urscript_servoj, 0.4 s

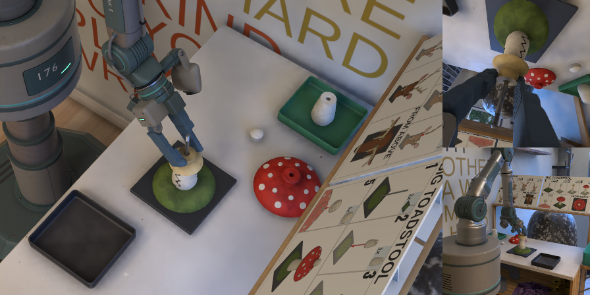R joints -3 38 136 0 -37 0, 557 29 145, 68 4 -74, -5 100 0, 36. Torso joints 318. Camera 997 -574 1317, -29 46 -84, 77 63 8
servoj([-0.0564, 0.6666, 2.3820, 0.0045, -0.6539, -0.0028])
rq_move(152)
set_torso([0.318])

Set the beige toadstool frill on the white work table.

servoj([-0.0569, 0.4401, 2.4073, 0.0068, -0.4509, -0.0051])
rq_move(161)
